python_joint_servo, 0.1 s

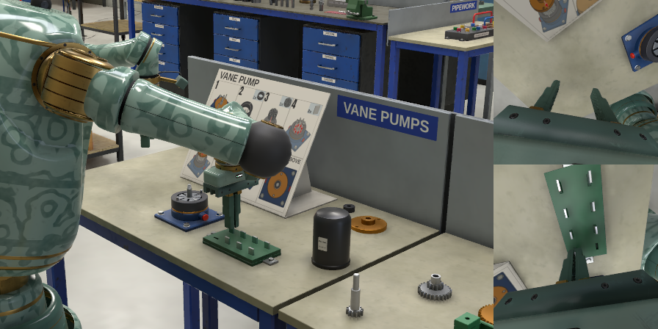R joints 83 37 -89 113 -144 103 -58, 455 -136 38, 1 0 -100, -98 -22 -1, 2. L joints 74 53 -63 128 122 -127 -99, 428 221 131, 0 0 -100, -55 -84 0, 60. Torso joints 193. Base. Camera -284 -1441 659, 48 82 -31, 86 -51 0
right.servo_j([1.446, 0.653, -1.560, 1.976, -2.514, 1.791, -1.008])
right.gripper.move(0.002)
left.servo_j([1.293, 0.927, -1.098, 2.232, 2.122, -2.221, -1.728])
left.gripper.move(0.060)
torso.move(0.193)
base.move(0.000, 0.000, 0.000)

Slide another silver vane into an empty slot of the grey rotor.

right.servo_j([1.517, 0.650, -1.560, 2.007, -2.463, 1.828, -1.086])
right.gripper.move(0.000)
left.servo_j([1.292, 0.928, -1.097, 2.232, 2.121, -2.221, -1.729])
